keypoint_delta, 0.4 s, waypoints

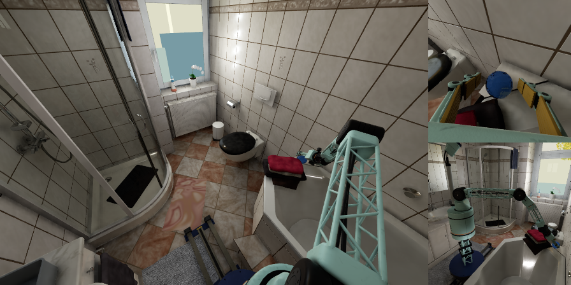R 852 1001 943, 16 71 69, 84 26 -47, 112. Base. Camera 1082, 0 65 76, 100 0 0

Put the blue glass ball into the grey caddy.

R496536513501500501501499501 B500500500
